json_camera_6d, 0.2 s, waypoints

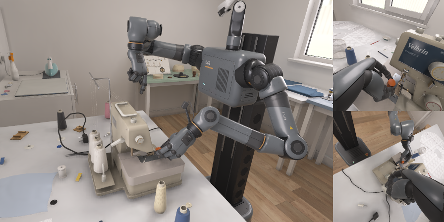R -147 -130 928, -49 61 62, 50 78 -36, 0, tips 35 77 95, 30 110 121, 6 40 65, -13 38 60. L -24 150 798, -69 47 55, 32 -49 81, 7, tips 16 -30 123, 25 -61 124, 6 -45 64, -14 -43 56. Base. Camera 1312, 6 -92 -38
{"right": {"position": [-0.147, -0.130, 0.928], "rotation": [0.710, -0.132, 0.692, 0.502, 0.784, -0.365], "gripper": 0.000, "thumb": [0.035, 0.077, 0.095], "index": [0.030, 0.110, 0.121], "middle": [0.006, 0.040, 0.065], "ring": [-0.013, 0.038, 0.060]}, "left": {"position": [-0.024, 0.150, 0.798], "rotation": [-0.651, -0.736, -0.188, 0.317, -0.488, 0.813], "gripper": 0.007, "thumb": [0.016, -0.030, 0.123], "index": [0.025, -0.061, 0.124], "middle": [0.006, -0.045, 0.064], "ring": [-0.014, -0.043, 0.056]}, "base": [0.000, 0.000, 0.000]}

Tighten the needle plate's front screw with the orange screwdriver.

{"right": {"position": [-0.147, -0.130, 0.928], "rotation": [0.710, -0.132, 0.692, 0.502, 0.784, -0.365], "gripper": 0.000, "thumb": [0.035, 0.077, 0.094], "index": [0.029, 0.110, 0.121], "middle": [0.006, 0.040, 0.065], "ring": [-0.013, 0.038, 0.060]}, "left": {"position": [-0.022, 0.148, 0.797], "rotation": [-0.655, -0.724, -0.216, 0.276, -0.495, 0.824], "gripper": 0.000, "thumb": [0.019, -0.043, 0.119], "index": [0.024, -0.050, 0.121], "middle": [0.006, -0.045, 0.064], "ring": [-0.014, -0.043, 0.056]}, "base": [0.000, 0.000, 0.000]}
